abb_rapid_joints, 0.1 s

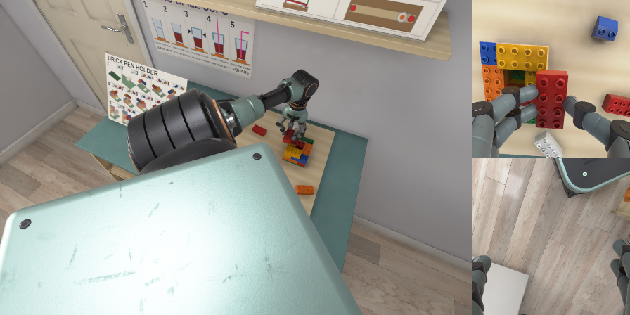R joints -27 19 100 17 -72 -67, 249 -332 743, 0 0 -100, 34 94 0, 126, tips 0 -75 146, 12 74 147, -12 74 147. L joints 16 43 70 42 -91 -58, 467 545 914, 0 -2 -100, -72 70 -1, 25, tips 0 21 145, 12 -21 146, -12 -21 147. Torso joints 837. Base. Head 71 55. Camera 76 69 1588, 19 53 -82, 94 -33 0
T_ROB_R: MoveAbsJ [-27.3,18.6,99.6,17.3,-72.0,-66.7], vmax, fine, tool0;
T_ROB_R: g_MoveTo 126.1;
T_ROB_R: Set_thumb [0.0,-74.9,145.6];
T_ROB_R: Set_index [11.5,73.7,146.7];
T_ROB_R: Set_middle [-11.5,73.7,146.7];
T_ROB_L: MoveAbsJ [15.8,42.7,69.9,41.6,-90.8,-57.7], vmax, fine, tool0;
T_ROB_L: g_MoveTo 24.9;
T_ROB_L: Set_thumb [0.0,20.7,144.7];
T_ROB_L: Set_index [11.5,-21.3,146.4];
T_ROB_L: Set_middle [-11.5,-21.2,146.6];
Set_torso [837.3];
Set_base [0.0,0.0,0.0];
Set_head [70.8,55.5];

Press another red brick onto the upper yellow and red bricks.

T_ROB_R: MoveAbsJ [-27.5,18.6,99.8,17.3,-71.9,-66.6], vmax, fine, tool0;
T_ROB_R: Set_index [11.5,73.6,146.8];
T_ROB_R: Set_middle [-11.5,73.6,146.8];
T_ROB_L: MoveAbsJ [20.5,39.1,66.3,36.7,-91.5,-60.0], vmax, fine, tool0;
T_ROB_L: g_MoveTo 10.3;
T_ROB_L: Set_thumb [0.0,-10.9,127.8];
T_ROB_L: Set_index [11.5,4.1,135.9];
T_ROB_L: Set_middle [-11.5,5.2,135.2];
